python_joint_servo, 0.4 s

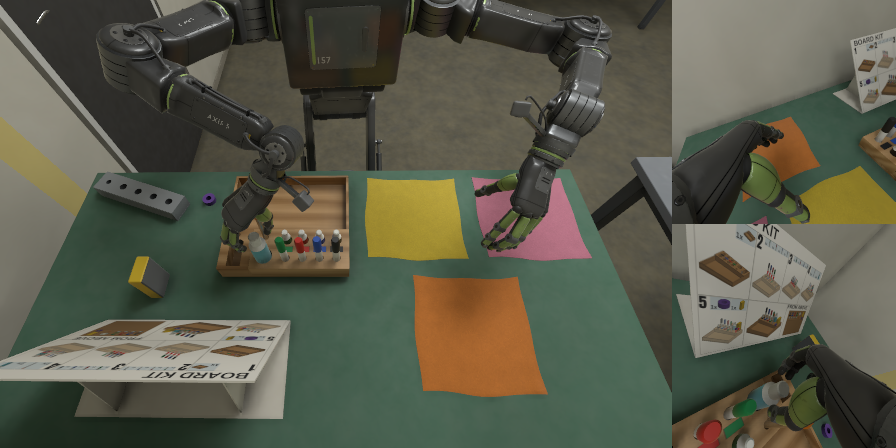R joints 107 31 -115 102 70 -96 127, 513 -209 145, 0 -3 -100, 52 -85 3, 46, tips 14 17 125, 24 77 125, 7 77 126, -10 40 66, -21 39 59. L joints 77 69 -71 102 -88 53 -147, 522 258 203, -5 -46 -89, -99 11 0, 96, tips 15 12 123, 21 -106 124, 4 -106 125, -13 -107 122, -28 -104 102. Torso joints 396. Base. Camera 858 -33 760, -51 0 -86, 4 100 -2
right.servo_j([1.863, 0.548, -2.007, 1.782, 1.230, -1.670, 2.224])
right.gripper.move(0.046)
right.move_thumb(0.014, 0.017, 0.125)
right.move_index(0.024, 0.077, 0.125)
right.move_middle(0.007, 0.077, 0.126)
right.move_ring(-0.010, 0.040, 0.066)
right.move_little(-0.021, 0.039, 0.059)
left.servo_j([1.345, 1.200, -1.236, 1.776, -1.534, 0.926, -2.561])
left.gripper.move(0.096)
left.move_thumb(0.015, 0.012, 0.123)
left.move_index(0.021, -0.106, 0.124)
left.move_middle(0.004, -0.106, 0.125)
left.move_ring(-0.013, -0.107, 0.122)
left.move_little(-0.028, -0.104, 0.102)
torso.move(0.396)
base.move(0.000, 0.000, 0.000)

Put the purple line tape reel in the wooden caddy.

right.servo_j([1.934, 0.564, -1.952, 1.780, 1.289, -1.733, 2.160])
right.gripper.move(0.051)
right.move_thumb(0.015, 0.014, 0.125)
right.move_index(0.024, 0.080, 0.125)
right.move_middle(0.007, 0.080, 0.125)
right.move_ring(-0.010, 0.040, 0.065)
right.move_little(-0.021, 0.039, 0.060)
